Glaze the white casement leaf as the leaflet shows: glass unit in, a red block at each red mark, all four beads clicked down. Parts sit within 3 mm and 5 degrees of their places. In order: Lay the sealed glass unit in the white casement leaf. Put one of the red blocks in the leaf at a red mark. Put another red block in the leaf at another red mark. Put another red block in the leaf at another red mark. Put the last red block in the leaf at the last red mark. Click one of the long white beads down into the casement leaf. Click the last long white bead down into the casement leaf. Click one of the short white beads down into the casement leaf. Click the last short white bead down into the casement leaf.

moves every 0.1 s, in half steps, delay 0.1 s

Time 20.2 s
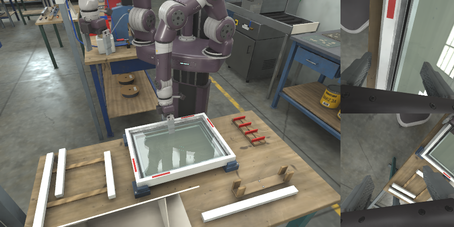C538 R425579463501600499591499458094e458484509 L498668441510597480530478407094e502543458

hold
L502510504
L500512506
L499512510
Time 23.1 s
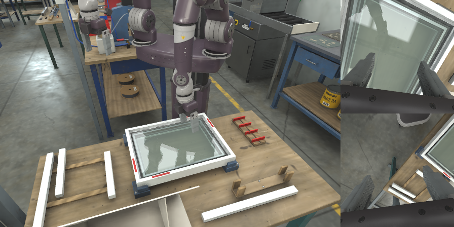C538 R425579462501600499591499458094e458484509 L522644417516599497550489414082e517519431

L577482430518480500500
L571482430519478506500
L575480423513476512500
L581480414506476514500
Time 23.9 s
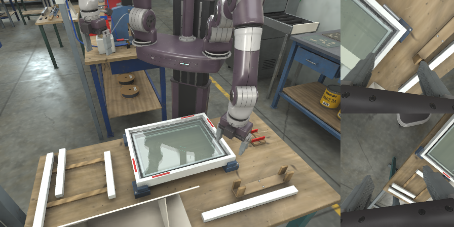C538 R425579462501600500591499458094e458484509 L556636381501599512576507435082e552520411

L584480407483476501500
L575482420486480498500
L555486442490484496500
L532490467494490497500
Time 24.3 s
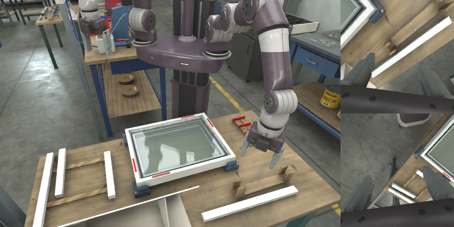C538 R426579462501600500591499458094e458484509 L572633362499600502585502447082e563525409

L512492487497496497500
hold
hold
hold
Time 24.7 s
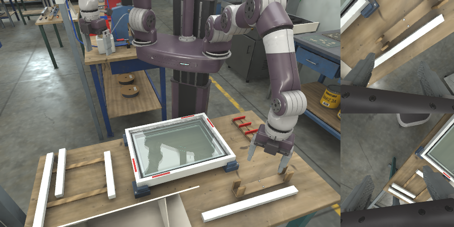C538 R425579462501600500591499458094e458484509 L575632359500600500587500450082e565527408

hold
hold
B500497504
B501492513
B503485525
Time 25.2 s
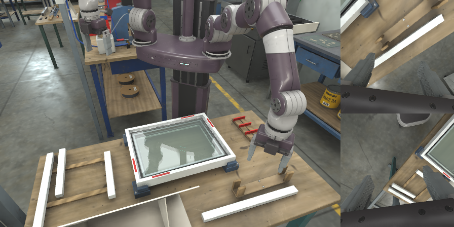C538 R426579462501600500591499458094e458484509 L575633359500600500587500450082e565527409

B504478535
B505472545
B506467554
B508462563
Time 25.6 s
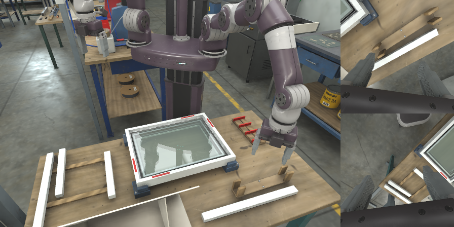C538 R422579455501600500595499468094e450484505 L581632368500600500591500459082e566527416

B509458569
B510455574
B510453578
L499498501 B510452580
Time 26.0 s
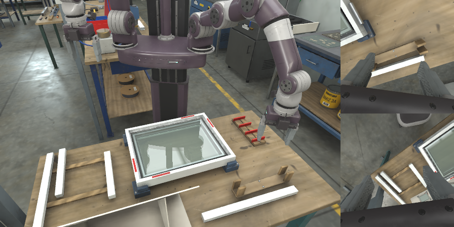C538 R418579441501600500599499487094e435484496 L592632388500600500598500478082e567527432

B510452580
B511453578
B510455575
B509457571
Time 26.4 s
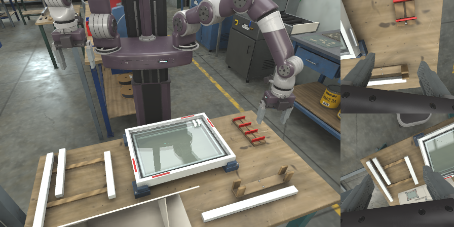C538 R417579424501600500599499511094e421484481 L598632413500600500600500502082e564527450

B508461565
B507465557
B506471549
B504476539
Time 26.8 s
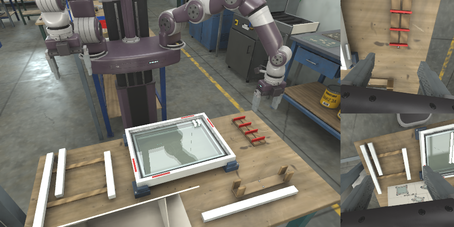C538 R419580410501600500595499530094e412484466 L599632434500600500598500521082e559527465

B503483529
B502489517
B501496507
hold
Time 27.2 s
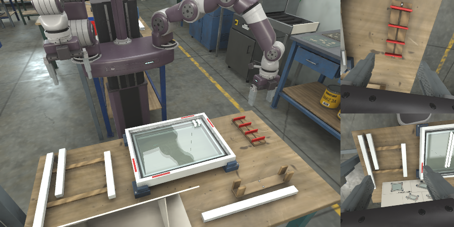C538 R421580403501600500592499539094e408484459 L598632444500600500595500530082e555527471

hold
hold
hold
hold
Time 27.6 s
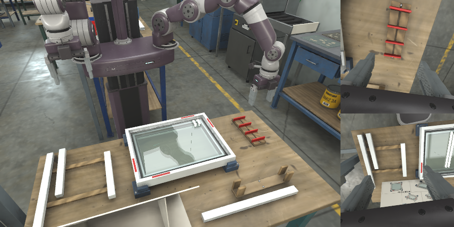C538 R422579404501600500592499539094e408484459 L598633445500600500595500530082e555527471

L497498500
R497508503e500510500 L499508501e500510500
R499524501e500524500 L499522501e500524500
R499538501e500538497 L497536503e500538500
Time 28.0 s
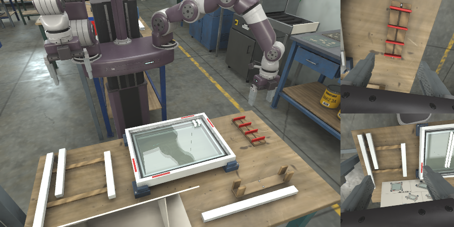C538 R421580403501600500592499539094e408484459 L598633445500600500595500530082e555528471

R497548500e501544496 L497546500e501548499
R497552500e501546496 L497550500e501550499
R497548500e500544497 L497546500e501548499
R497542503e500544500 L497542503e500544500
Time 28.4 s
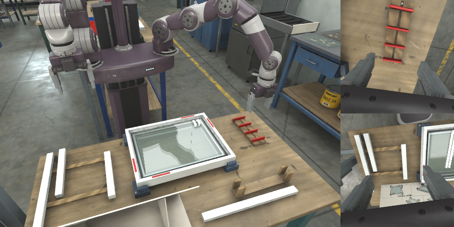C538 R421590403501600500592499539094e409493458 L598643445500600500595500530082e555537471

R497540503e500542500 L497538503e500542500
R497540503e500542500 L499538501e500542500
R496540502e500542500 L499538501e500542500
R497534500e500542503 L497534500e499540501
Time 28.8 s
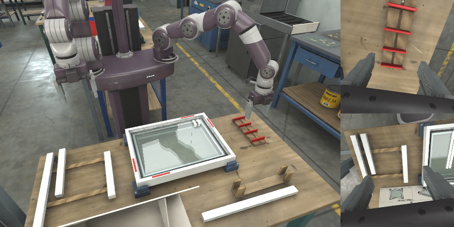C538 R421600403501600500592499539094e409502458 L598653445500600500595500530082e555547471

R499524501e499536507 L497522500e496528502
hold
hold
hold
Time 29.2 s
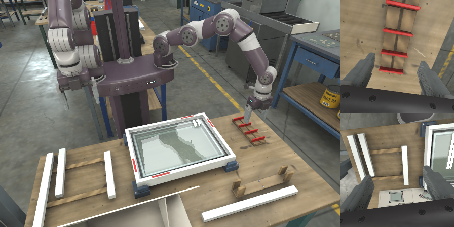C538 R421605403501600500592499539094e408510460 L598658445500600500595500530082e555553471

hold
R497500500
L497506500
L494526500
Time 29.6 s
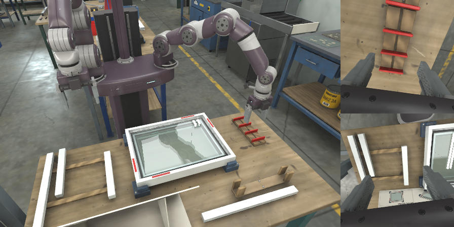C538 R421605403501600500592499539094e408509459 L598658445500600500595500530082e555553471

L493548499
L493560496
L491560498
L496544499499498499500
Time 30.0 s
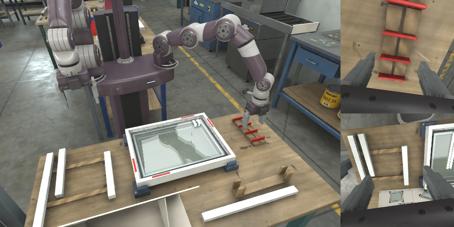C538 R421605403501600500592499539094e408509459 L597667444500600500595500530082e557559469

L496526502
L499510501
hold
hold
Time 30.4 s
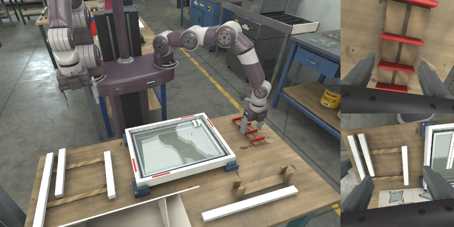C538 R421605403501600500592499539094e408509459 L597674444500600500595500531082e558564468

L497498500500500500460
L497498500500500500460
L497498500500500500490
L499498501500500500490
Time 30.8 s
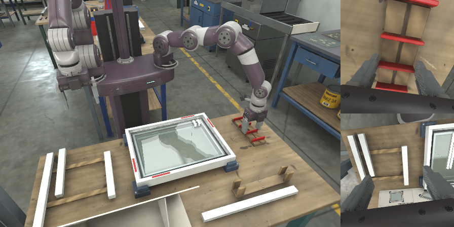C538 R421605403501600500592499539094e408509459 L597674444500600500595500531069e558564468

L499498501500500500490
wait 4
L496468502
L490440499500504500500
L464430483500514500500
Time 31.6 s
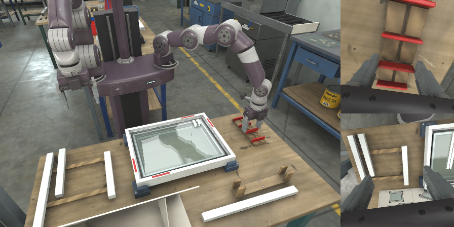C538 R421605403501600500592499539094e408509459 L597670444500600500595500531069e558562468

L432436465500526503500
L406446452499536504500
L394458444499542504500
L387468443497544506500
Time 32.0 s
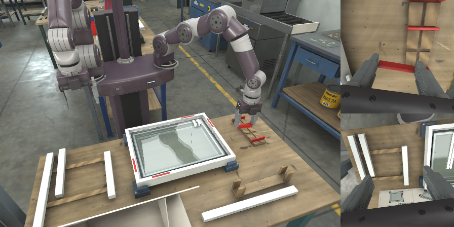C538 R421605403501600500592499539094e408509459 L582658436499600499599501511069e549549465

L384476441496546507500
L382482439495546509500
L381490441493546510500
L381496441492546512500
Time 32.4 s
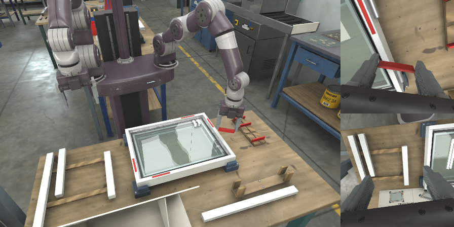C538 R421605403501600500592499539094e408509459 L557654423494600498597505477069e536541458

L381500441489546512500
L379502440489546512500
L379502440489546512500
L381498441488546511500
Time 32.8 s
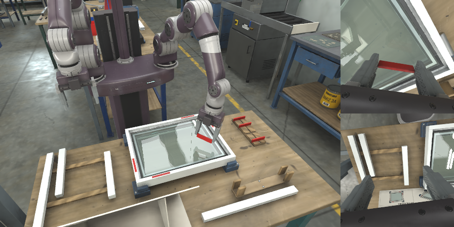C538 R421605403501600500592499539094e408509459 L532654411486599496584510446069e524541451

L381496441486546509500
L381496441486546506500
L381496441485546505500
L384498444486546504500
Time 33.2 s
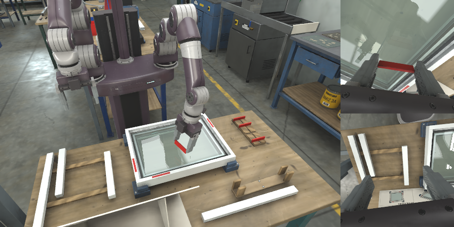C538 R421605403501600500592499539094e408509459 L508654398479598493560508421069e511542444

L393502449487546502500
L419506464489536501500
L448508480492524500500
L475504491496512502500
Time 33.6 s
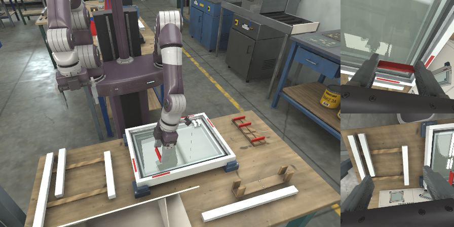C538 R421605403501600500592499539094e408509459 L488655389476597492535501406069e499546440

hold
hold
hold
hold
hold
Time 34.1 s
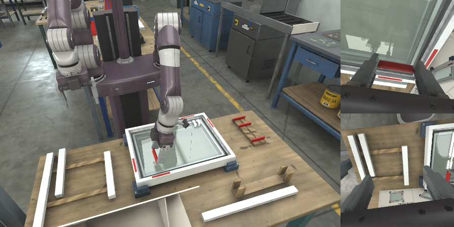C538 R421605403501600500592499539094e408509459 L486655388475597492532500405069e498548439

hold
L503498503
hold
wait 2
L463514493496502504500
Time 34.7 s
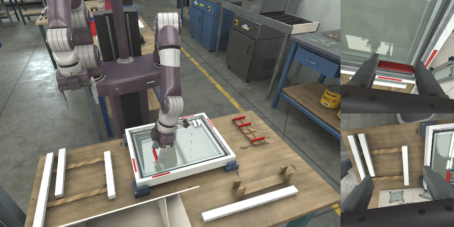C538 R421605403501600500592499539094e408509459 L487655388475597492532501405069e498548439

L426528484495502509500
L418532480496502510500
L431528484496502510500
L460520491
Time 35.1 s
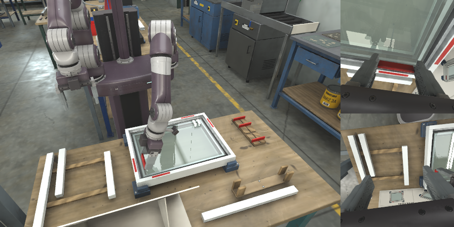C538 R421605403501600500592499539094e408509459 L473661385470595491531500405069e492553436

L486512498
L500506503
L504504504
L506504503500500497500
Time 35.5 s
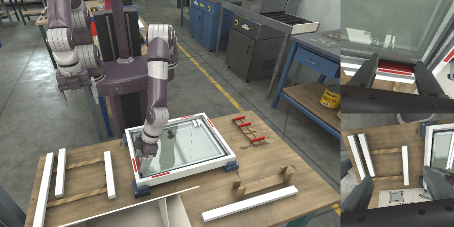C538 R421605403501600500592499539094e408509459 L470663384468594490531500405069e490556435

L504504504501500493500
L500502503506500481500
L497500503511500470500
L496500502511500467500
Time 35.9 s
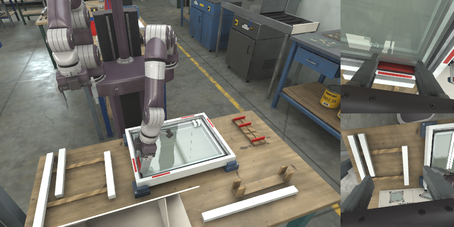C538 R421605403501600500592499539094e408509459 L470664384477597493531500405069e488556435

L497502500510500468500
L497504500506500476500
L497508500503500484500
L499504501502500491500
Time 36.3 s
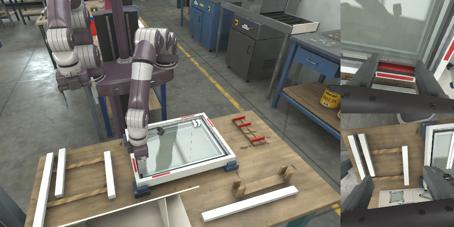C538 R421605403501600500592499539094e408509459 L470665384498600499531500405069e480559434

hold
hold
L500500500
hold
hold
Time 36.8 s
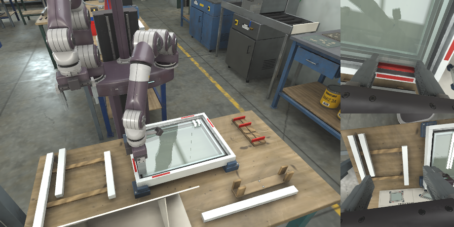C538 R421605403501600500592499539094e408509459 L470665384500600500531500405069e479561434

L500500500499500501510
L500500500499500501504
L503496503
L520478507499498499500
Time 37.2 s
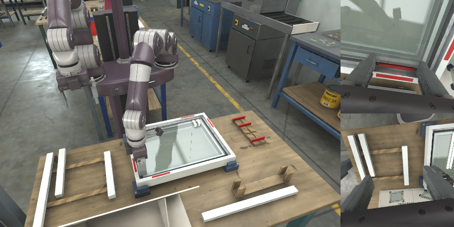C538 R421605403501600500592499539094e408509459 L470665383500600501531501405073e479561434

L545460516499494499500
L577458529500484500500
L602468539500474500509
L617480544500468500500
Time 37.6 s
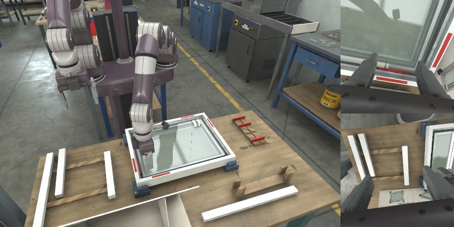C538 R421605403501600500592499539094e408509459 L478659386500600500536500407073e484553436

L621488545500464500500
L620492546501462499500
L620494546501462499500
L621496548501462499500
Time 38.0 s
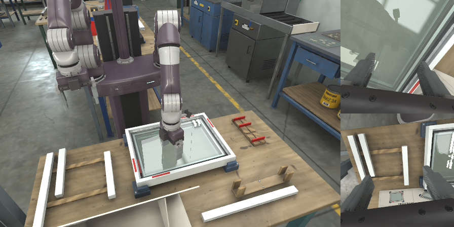C538 R421605403501600500592499539094e408509459 L503656395500600499559500419082e499545440

L621498548501460499500
L621498545500460500500
L623500546500462500500
L623498546501462499500
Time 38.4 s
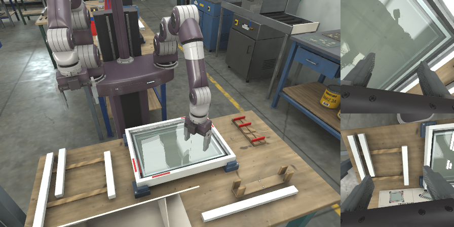C538 R421605403501600500592499539094e408509459 L529656405499600499579500439082e515543445

L620498546501460499500
L621500545501460499500
L620504546501460499500
L621506545500460497500
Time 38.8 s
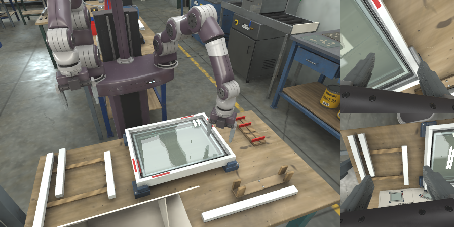C538 R421605403501600500592499539094e408509459 L554656414499600500593501464082e530545452

L620508546500460497500
L620512546501458499500
L618514545501458499500
L614522544501456499500
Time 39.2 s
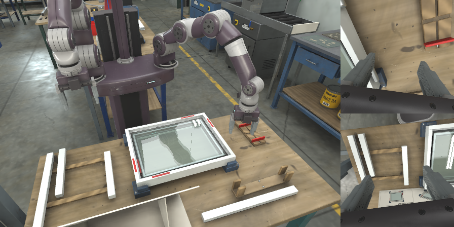C538 R421605403501600500592499539094e408509459 L579658423499600500600501493082e544552458

L605528539500454497500
L572532527500462497500
L538528515499474499500
L513516506499486499500
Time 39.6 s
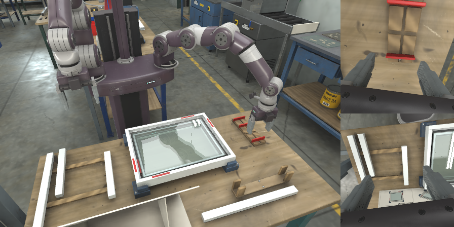C538 R421605403501600500592499539094e408509459 L600664430499600500597501523082e555565463

hold
hold
hold
hold
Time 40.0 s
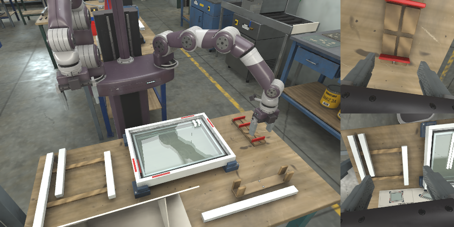C538 R421605403501600500592499539094e408509459 L602666431500600500596500529082e556568464

hold
L497498500
hold
L497496500
L497496500
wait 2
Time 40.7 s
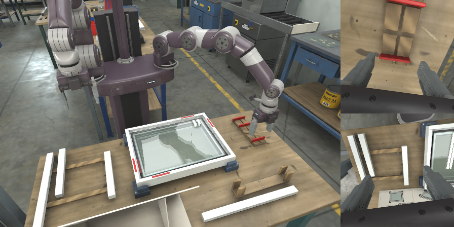C538 R421605403501600500592499539094e408509459 L602666431500600500596500529082e556568464

L494520500500498500500
L490538499500496500500
L492540500
L496528502
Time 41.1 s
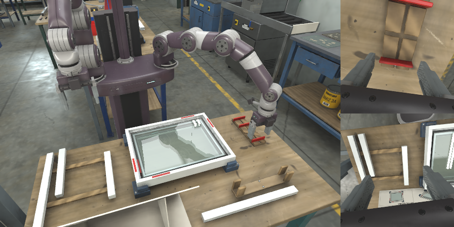C538 R421605403501600500592499539094e408509459 L601671431499600500595501531082e557570463

L499512501
hold
hold
L497498500501500499460
L497498500500500500460
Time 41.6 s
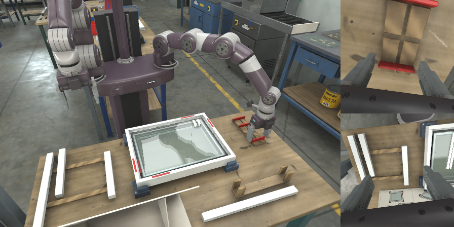C538 R421605403501600500592499539094e408509459 L601674431500600500595500531082e557573463

L497498500500500500460
L499498501500500500490
L499498501500500500490
L499498501499500499490
